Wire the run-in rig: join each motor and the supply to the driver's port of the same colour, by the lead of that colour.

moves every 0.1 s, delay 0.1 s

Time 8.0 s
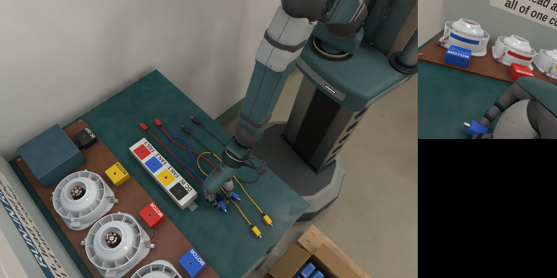C558 R508725333514592462406500467004t515531624i516557626m506544572e547596388

R498505502475518496500
R497506502475516497500
R497506502475513498500
R498505502477510500500
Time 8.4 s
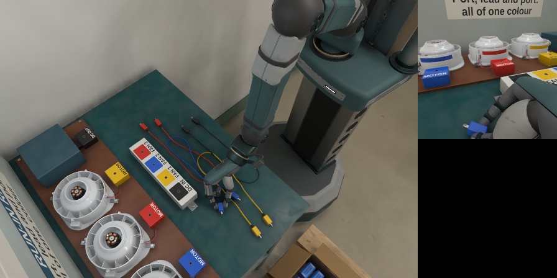C558 R507725332505571430400500493004t516531624i516557626m506544571e543604385

R498504502486506500500t499503499m500500499
hold
hold
hold
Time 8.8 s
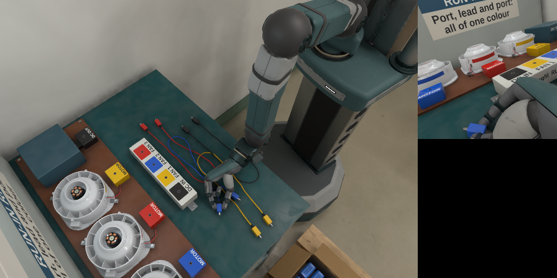C558 R507726332498555416400500502004t516531624i516556625m506544571e540612382

Rt499512497i502489496
R499499500t500523493i504478491m500500498
R498492501t502534485i507469483m500500497
R495482503501500501500t503535485i507468482m500500497
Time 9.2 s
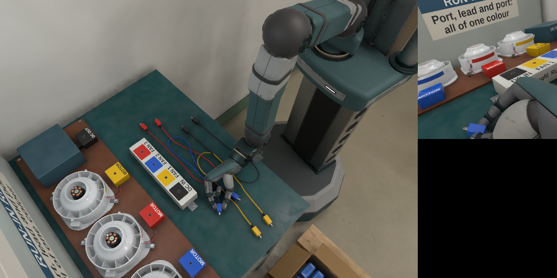C558 R506726332498555416400500502003t516532624i516555625m506544570e540612382

R489473507506499505500t503528489i505473486m500500497
R483470511512496510500t502520493i504480491m500500497
R478473513518493514500t502516495i503484494m500500497
R476477514523491516500m500500497
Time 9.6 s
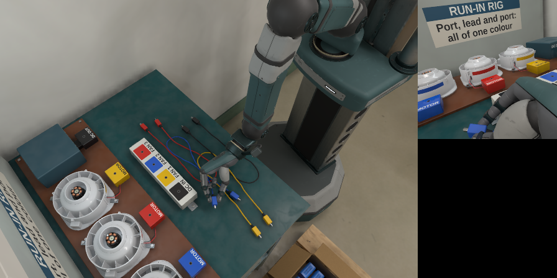C558 R503717334496560420400495501002t514533624i516555625m506544567e542601388

R475482514524490517500m500501498
R476485513524489517500
R476488513525488516500t503520493i502480491m500501499
R476490512525487515500t503518494i502481492
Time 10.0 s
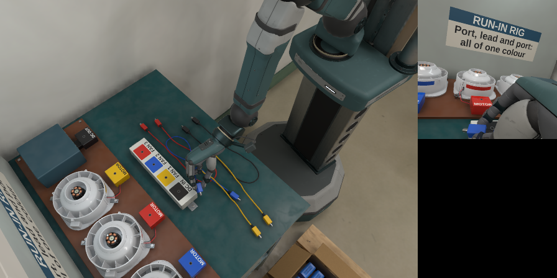C558 R491708342487583446407471478003t514532624i518555626m506545563e544591397

R476492512524487515500t503520493i502480491
R477494513524486514500t504523492i502477489
R477496513525486514500t504526490i504474487
R477497513525485514500t504525490i505476488
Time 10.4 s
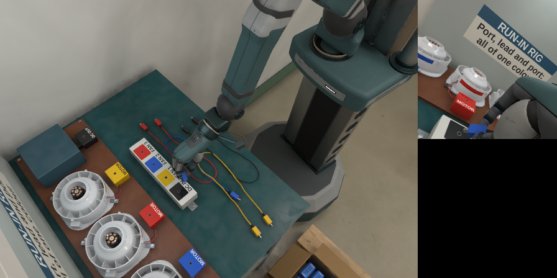C558 R480705348475593475422465449003t514532624i516555626m506545563e544587402

R477499513524485513500t504526489i505475487
R478500513524485513500t505530487i506472485
R478502514523485512500t505532486i506469483
R478503513522486511500t505534485i507468482
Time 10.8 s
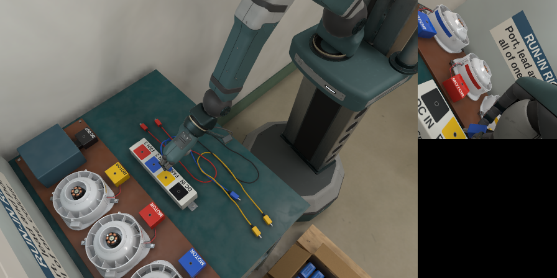C558 R471705354460592499440473424002t514533624i516555625m506545563e543587404

R481504512519487509500t505531487i506471484
R485506510515490507500t506534484i507468481
R488508508509495504500t505531487i506470484
R491509506t504524491i504477489m500500499
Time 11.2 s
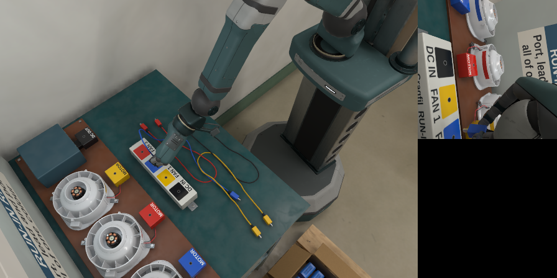C558 R461706360444581517462493408002t514533624i516555625m506545563e539590405

R495505504501500501500t504516495i503484494
hold
Rt503516495
R500500500i502483493m500500501
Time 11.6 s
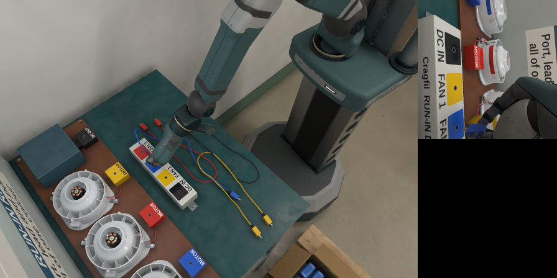C558 R458709362442580519464496407003t515533624i517556626m506545562e537592405

hold
hold
hold
R500501500499500501500
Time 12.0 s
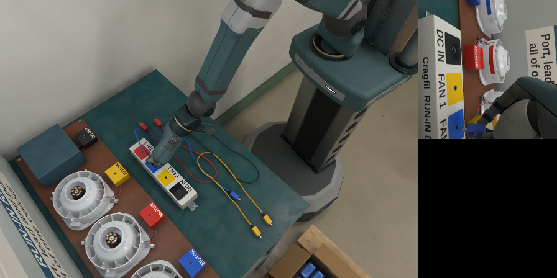C558 R458709362442580519464496407003t515532624i518555626m506545563e537592405

R501501500498500503500
R501502500497499505500
R501503500497499507500
R501503500497499507500
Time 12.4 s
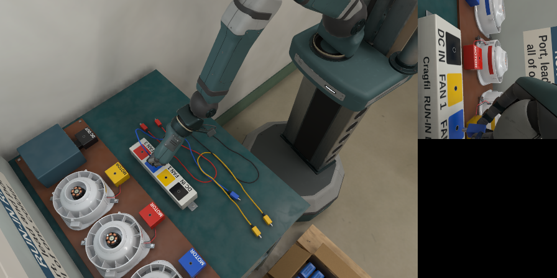C558 R458709362439577517464492407003t515532624i518555626m506545563e537593405

R501503500497500506500
R501503500498500504500
R501504500499500503500
R500504500t504517495
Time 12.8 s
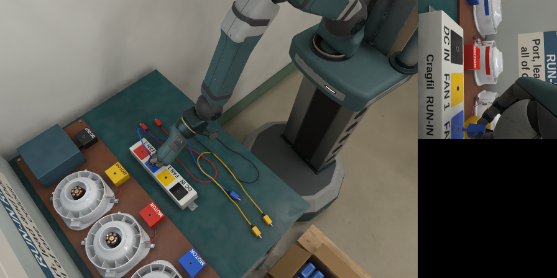C558 R459710362432573513466485407003t515532624i518555626m506545563e535595404

R500505500
R500505501
R500504500
R500504500t503518494i501482492
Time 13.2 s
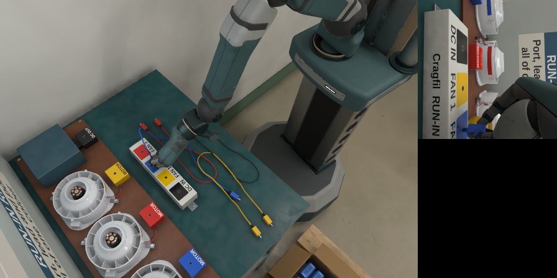C558 R459712362431572513466484407003t516532625i518555626m506545563e534597403

Rt504522492i502479490
Rt505525490i504476488
Rt506528488i505473486
Rt507533485i507469483
